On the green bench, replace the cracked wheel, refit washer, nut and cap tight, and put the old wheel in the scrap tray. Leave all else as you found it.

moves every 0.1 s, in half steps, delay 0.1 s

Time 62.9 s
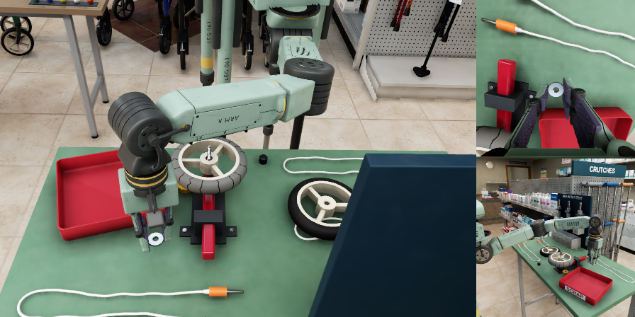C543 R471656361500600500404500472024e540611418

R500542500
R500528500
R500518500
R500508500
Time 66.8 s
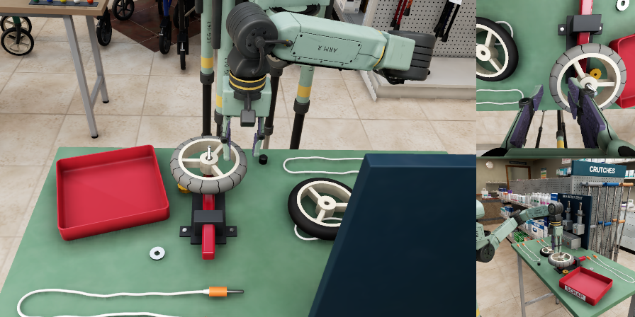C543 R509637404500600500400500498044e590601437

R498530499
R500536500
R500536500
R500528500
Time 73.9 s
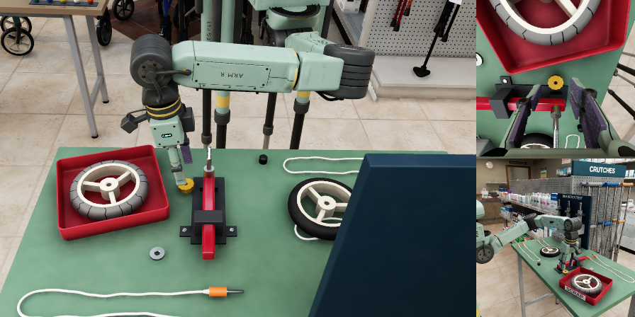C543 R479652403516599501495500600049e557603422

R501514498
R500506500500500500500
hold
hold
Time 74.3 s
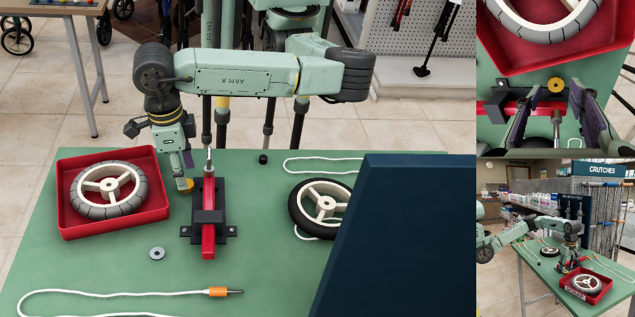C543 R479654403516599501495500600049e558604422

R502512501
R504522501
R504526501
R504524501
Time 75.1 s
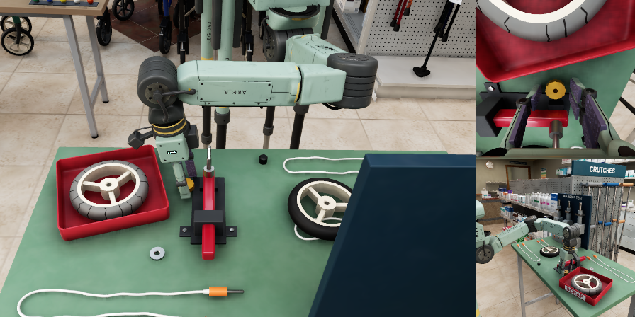C543 R481661403516599501495500600049e559607422

R500500500500500500476
hold
hold
hold
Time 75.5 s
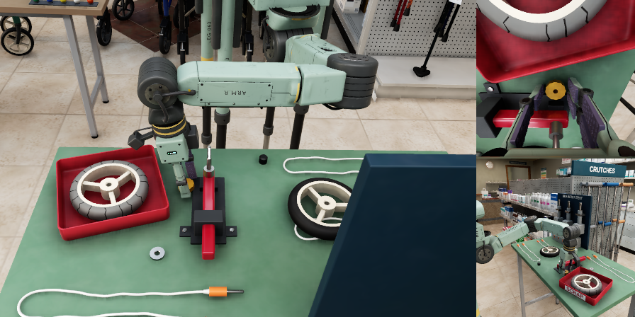C543 R481661403516599501495500600034e559607422

hold
hold
hold
R500500500500500500490
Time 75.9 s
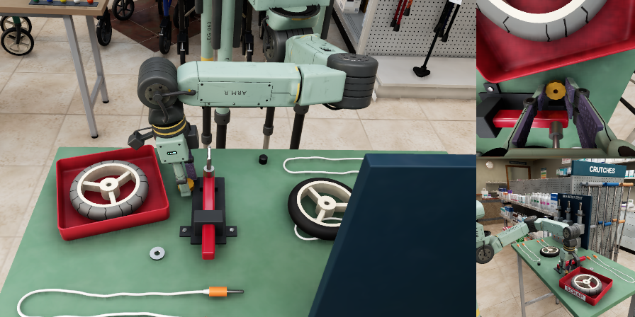C543 R481661403516599501495500600033e559607422

hold
hold
hold
hold
R497486500
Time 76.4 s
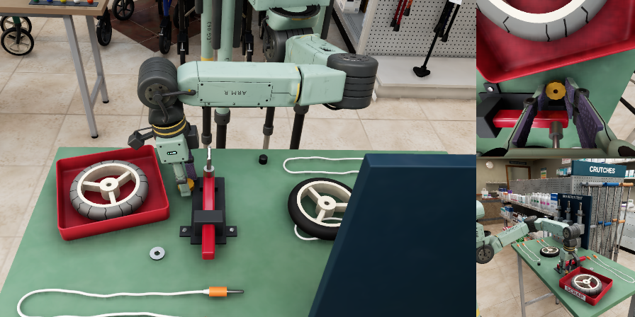C543 R481661403516599501495500600033e559607422

R496470499
R493458500
R493454500
R491454496
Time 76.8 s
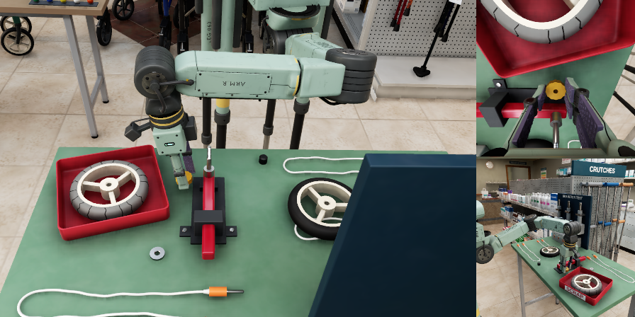C543 R479653403516599501495500600033e557603422

R492454491
R498446479500494500500
R508434463499486502500
R525438446498472503500
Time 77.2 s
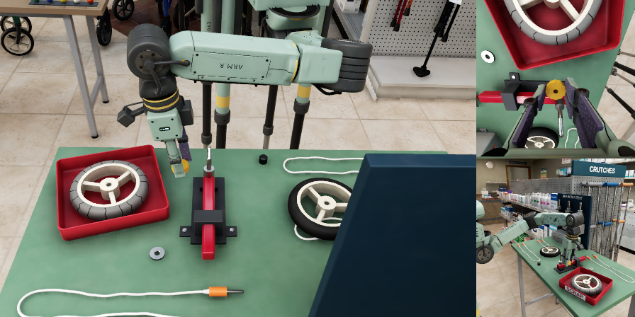C543 R479641398515599502490500599033e555598424

R545450434496458502500
R556468432495450504500
R559482439495448504500
R551494453495448504500
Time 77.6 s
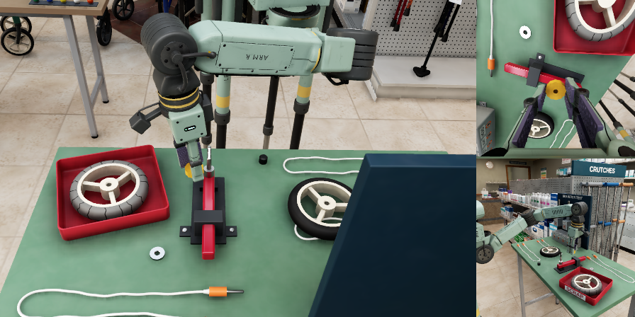C543 R490633384511599504456502590033e559595426

R544500465495450504500
R554504465495448504500
R566508462495448504500
R577520458495448504500
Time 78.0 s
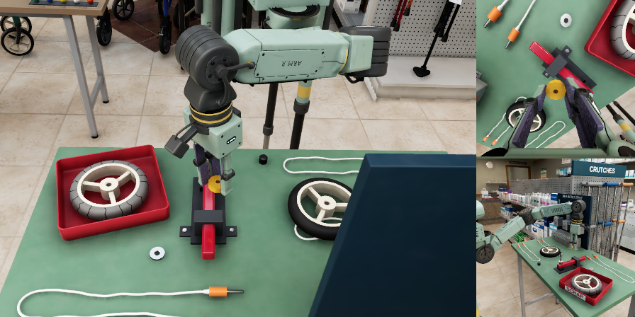C543 R502634376507600504425503566033e567595428

R584532455495448504500
R580550460495448504500
R564564471495450504500
R543566483495452504500
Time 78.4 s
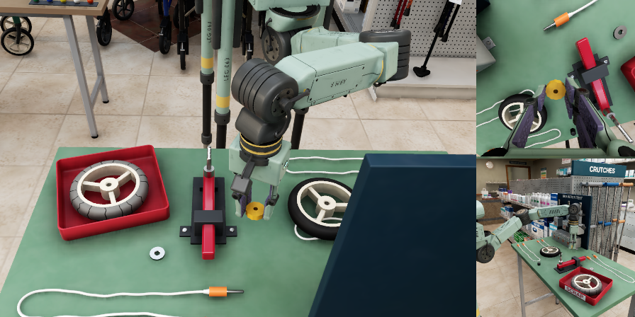C543 R518644368503600502406502533033e578599431

R526560492496454505500
R511548498498468503500
R504542501499482502500
R502538501
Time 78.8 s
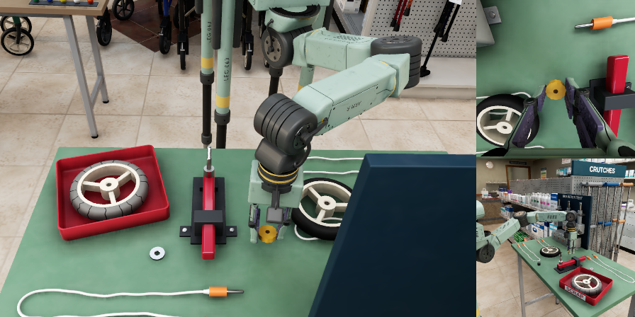C543 R522656367500600500400500508033e584603432

R500534500
R500524500
R499516502
R499510502
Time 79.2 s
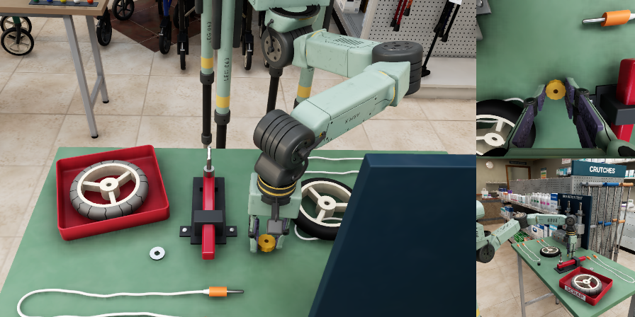C543 R522661367500600500400500507033e585606432

hold
R500504500500500500500
hold
R500500500
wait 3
R500500500500500500516
hold
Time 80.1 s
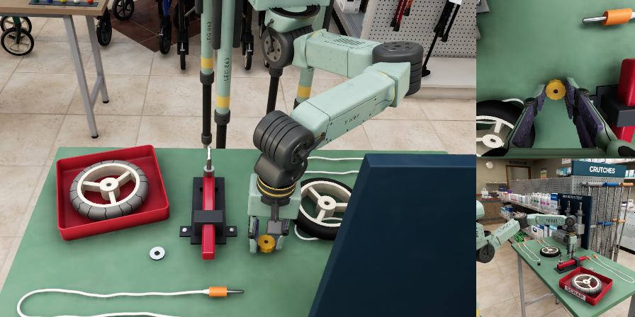C543 R522661367500600500400500507033e585606432

hold
hold
hold
hold
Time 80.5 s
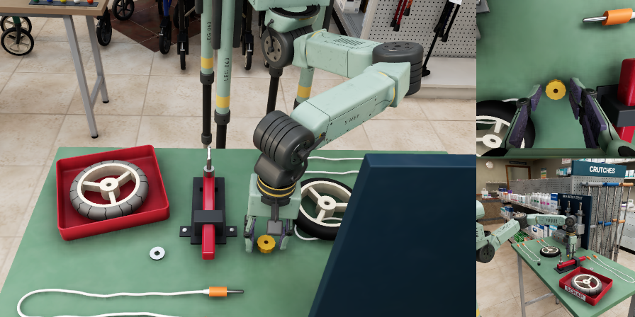C543 R522661367500600500400500507049e585606432

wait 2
R500486500
R500468500
R503446502500498500500
R510432510500492500495
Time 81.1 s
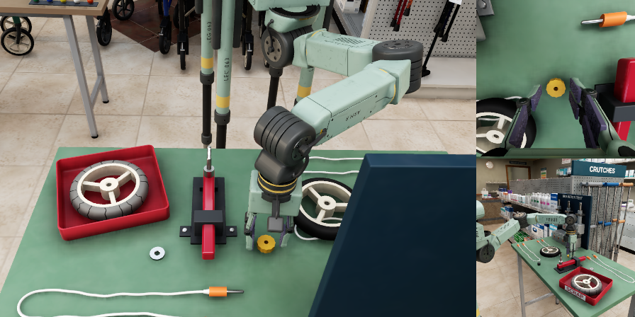C543 R522657367500600500400500507049e584602433

R530430527500478500500
R551440546500466500500
R569456562500456500500e565478559
R576474572501454498500e576500562
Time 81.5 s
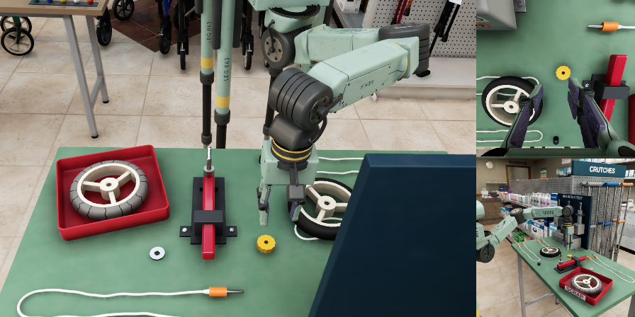C543 R530643374500600499401500488044e593595442

R579490575503452500500e575502569
R582498577502450501500
R581504576502452501500
R577510571503454500500
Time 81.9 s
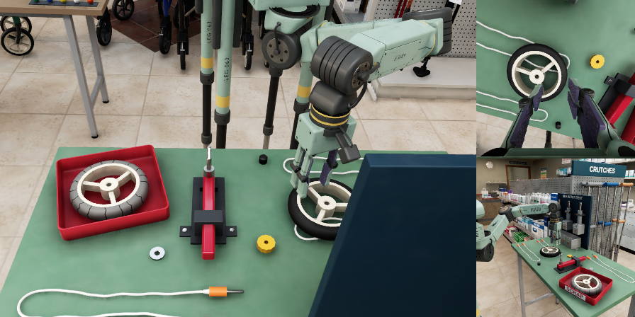C543 R547640391500600499411499454044e609594460

R566522562503452500500e551520569
R551530549501452498500e542536547
R534536531501452498500
R516532515503454500500
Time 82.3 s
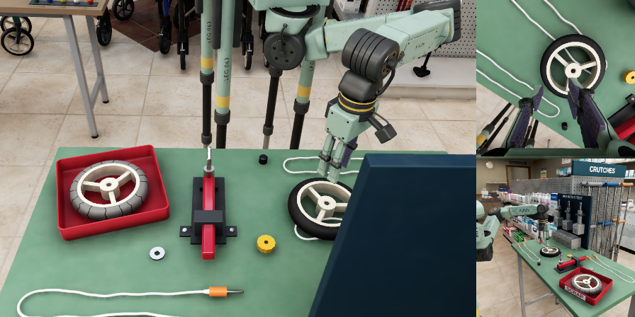C543 R560645403500600499433500426044e618598472

R506524505502464501500
R502518501500476500500
R500510500500488500500
hold
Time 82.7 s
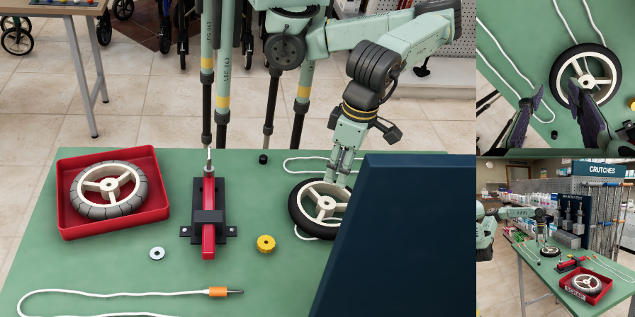C543 R561650404500600500453500412044e618598474

hold
R502512501
R502524501
R502532501
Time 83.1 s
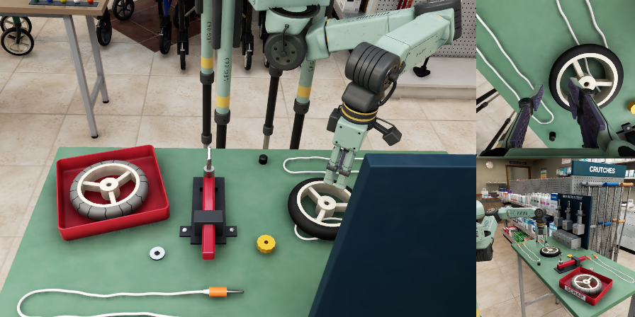C543 R561652404500600500453500412044e618599474

R500534500
R500532500
R500526500
R500520500
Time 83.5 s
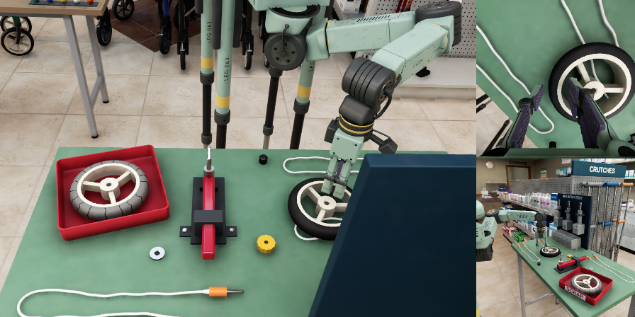C543 R561659404500600500453500412044e619601473

R500514500
hold
hold
R500500500500500500474
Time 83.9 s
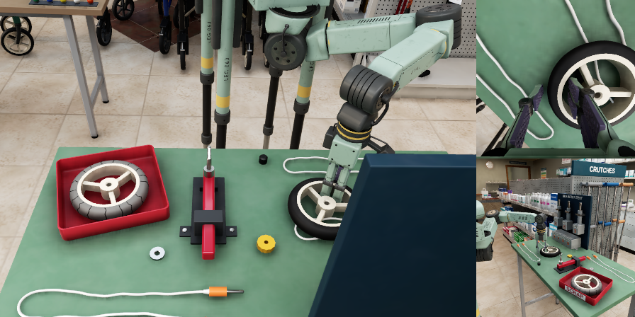C543 R561661404500600500453500412044e620602473

hold
hold
hold
hold
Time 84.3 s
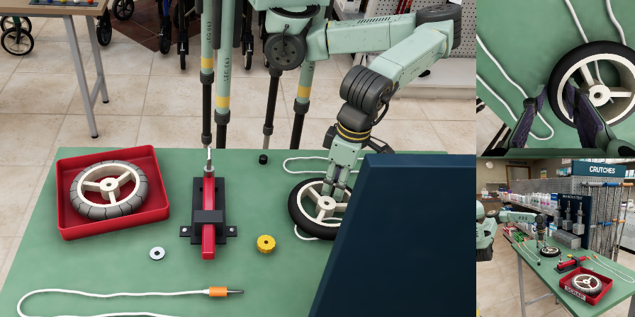C543 R561662404500600500453500412027e620602473

hold
hold
hold
hold
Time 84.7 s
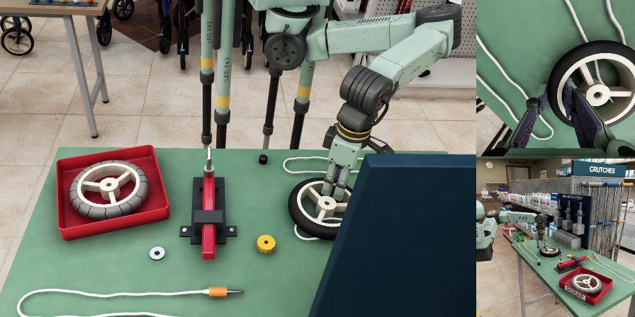C543 R561662404500600500453500412027e620602473

hold
R500482500
R500462500
R500438500
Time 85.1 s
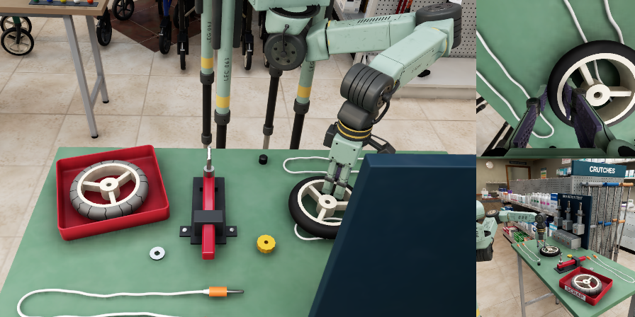C543 R561658404500600501453501412026e619600473

R498416499497502500500
R494396501497506500500e483464502
R485390504500510500500
R460402507500512500500e472464481
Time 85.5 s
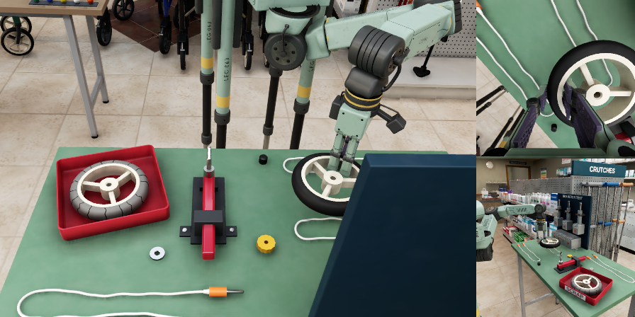C543 R560637404500600500449500414026e615593474

R434416511500514500500e471486458
R414440515500514500500e467492447
R400462517500514500500
R389480521499516502500e455478451
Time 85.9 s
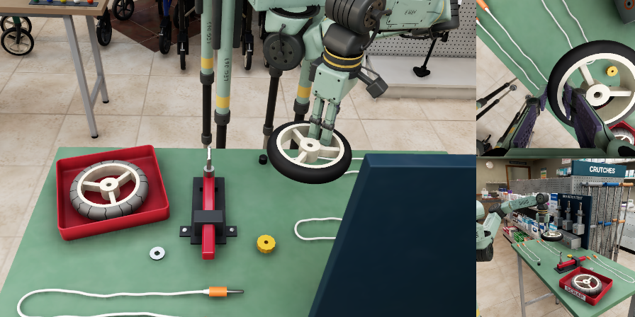C543 R543624407501600501440501420026e607588464

R387492520499516502500e457502435
R393500519499514502500e452508434
R396504519500514503500e446500442
R403508519500514503500e447512440
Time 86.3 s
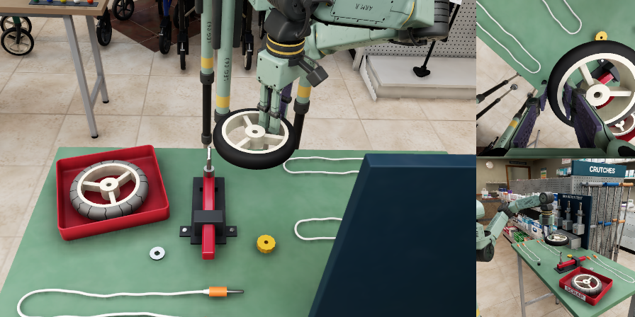C543 R519624412501600501432501427026e596588451

R421512515499514502500e455522443
R446518509499512502500
R465520506499510502500
R485518504
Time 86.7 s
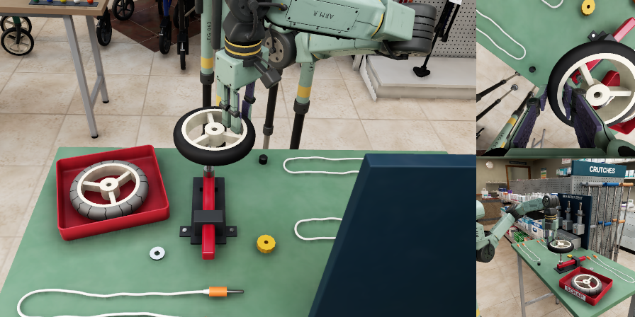C543 R506627414501600501425501434026e588590442

R494514501499502502500
hold
R500500500
R500498500498500503500
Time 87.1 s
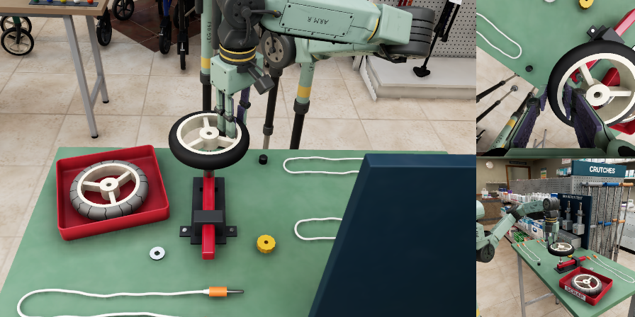C543 R505630414501600501425501434026e588591441

hold
hold
R500510500
R500522500
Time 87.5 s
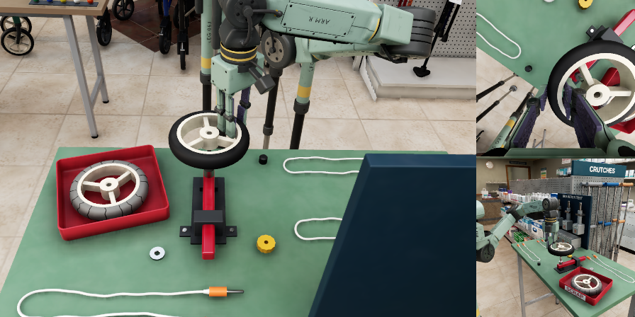C543 R505630414500600500425500434026e588592441

R500526500
R500526500
R502528501
R502528501
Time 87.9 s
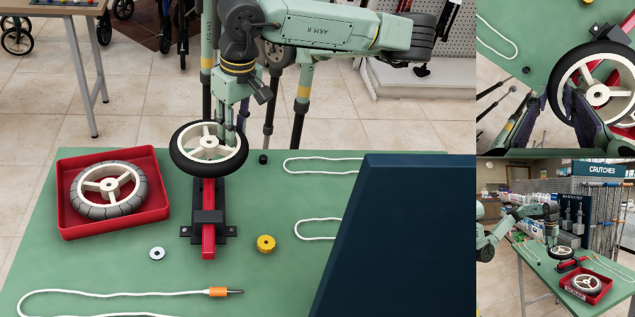C543 R505637414500600500425500434026e590594441

R500528500
R500528500
R500528500
R500524500
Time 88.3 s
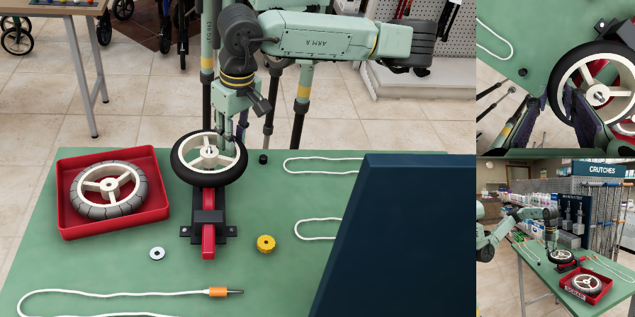C543 R505643414500600500425500434026e591597440

R499518502e502516494
R500512500e502514494
R500506500e501506498
hold
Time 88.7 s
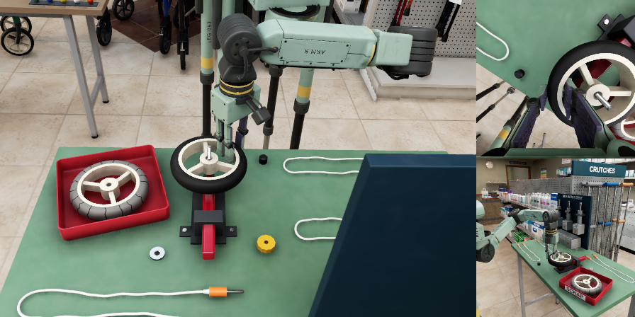C543 R505646414500600499425499434026e591599439

hold
hold
R500498500499500502500
hold
hold
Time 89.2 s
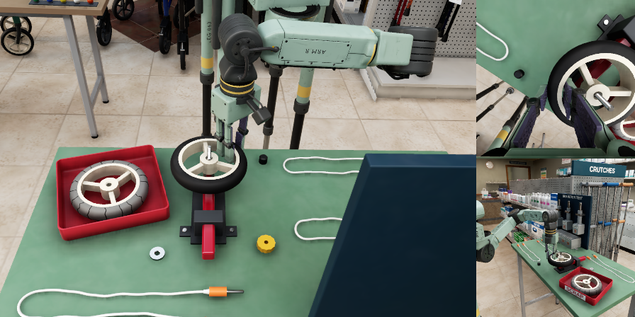C543 R505647415499600499425499434026e592599439

hold
R500500500500500500515
hold
hold
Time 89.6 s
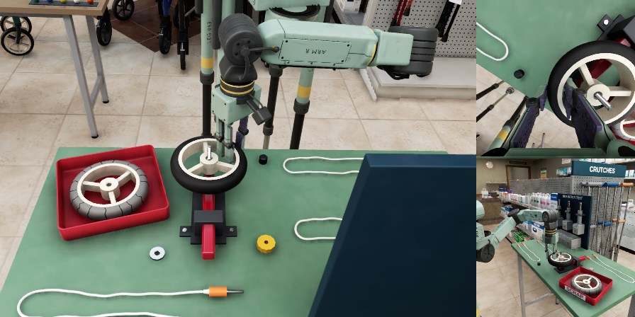C543 R505647415499600499425499434034e592599439

hold
hold
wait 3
R500484500501500498500
R500466500
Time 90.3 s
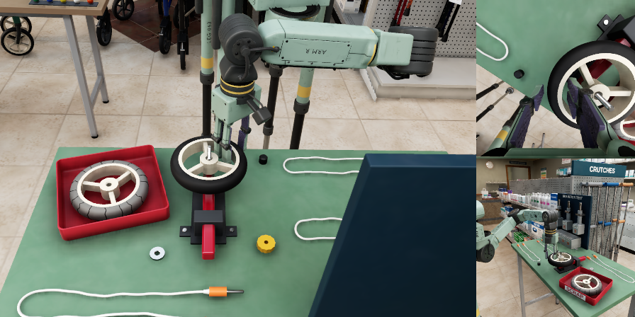C543 R505646415499600499425499434042e591598439

R500446500501500498500
R500432500
R498434496500502500500
R493444490500504500500
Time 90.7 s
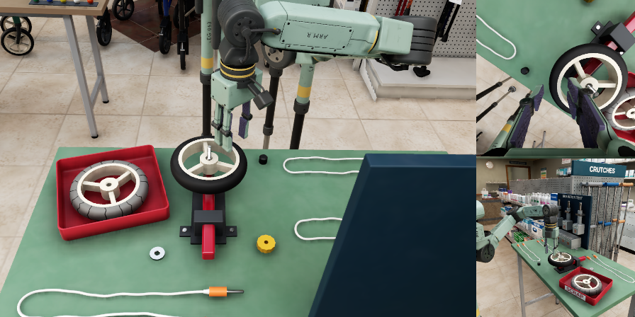C543 R505634414500600500425500434042e589592441

R480458467500506500500
R463468442500510500500e444496468
R449482421500512500500
R443492409500514500500
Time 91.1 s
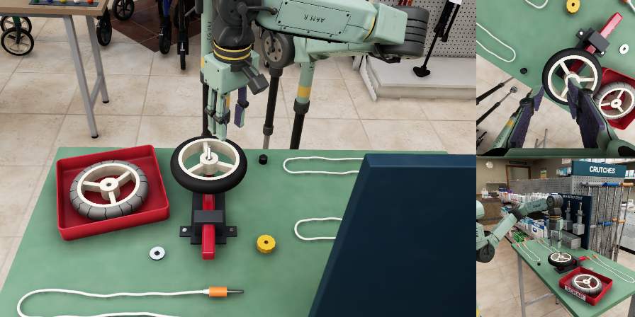C543 R499625406500600501421500439042e578591435

R439496401498514499500
R440502404498514499500
R438506403497514500500
R440514404497514500500
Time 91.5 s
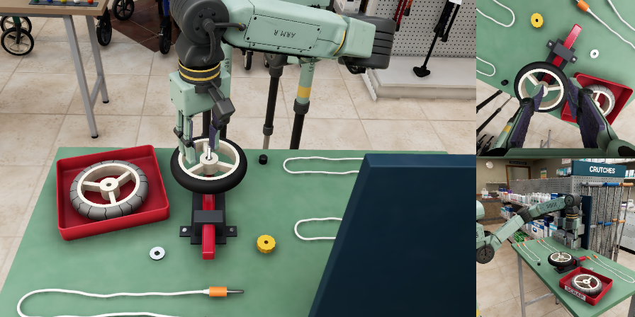C543 R486624385500600502415501448042e557593427

R443530409497514500500
R447552415497514500500
R457576430497514500500
R469592449497514500500
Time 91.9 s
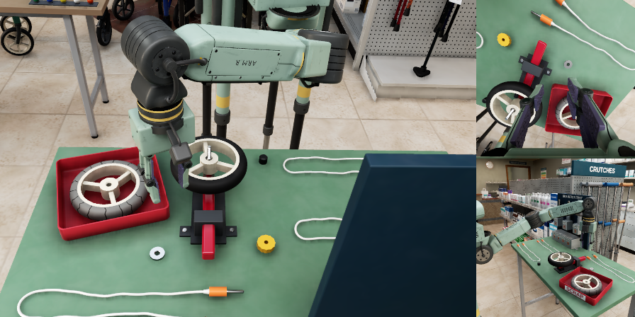C543 R475632367500600502410501457042e538600422

R483592470496514502500
R492580487496514502500
R498564496497514500500
R498546499500514500500
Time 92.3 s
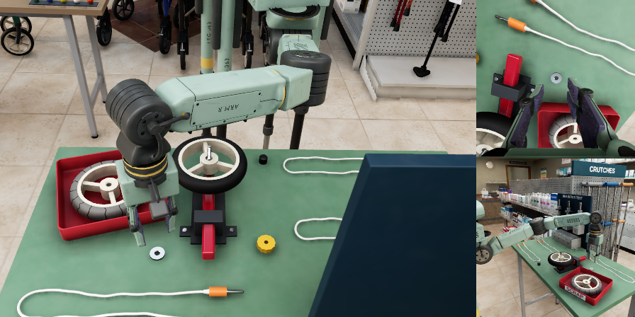C543 R471650361500600500406500466042e538608419

R500530500500510500500
R500520500500506500500
R500510500
hold
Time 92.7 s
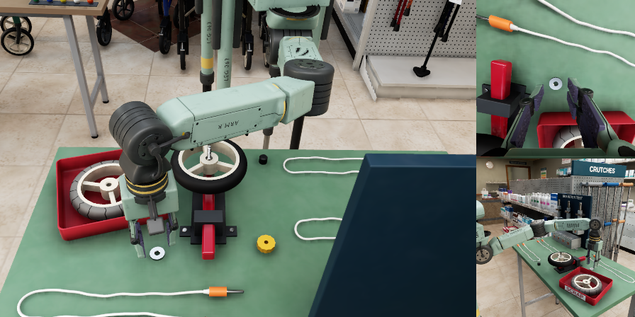C543 R471656361500600500404500472042e539610419

hold
hold
R502510501
R502520501
R501526498
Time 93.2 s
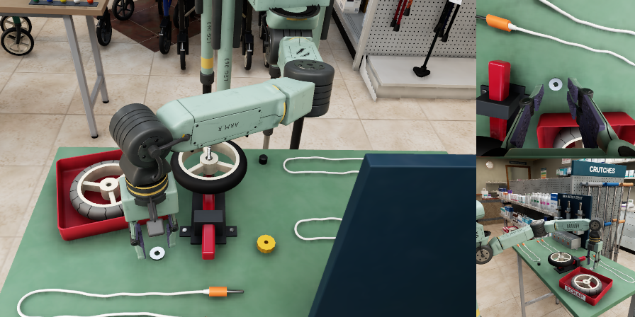C543 R471658361500600500404500473042e540611419

R500524500499500502500
R500518500
R500510500
R500506500
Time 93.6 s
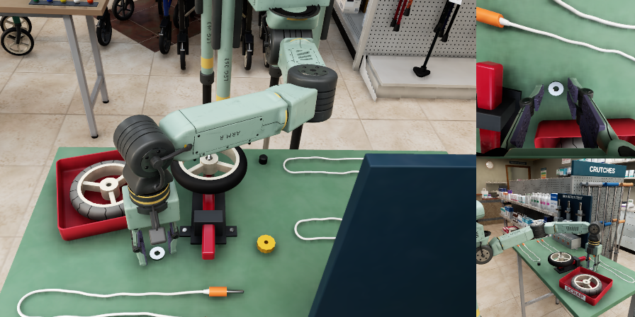C543 R472662361500600500404500473042e541613418

hold
hold
R500500500500500500479
hold
hold
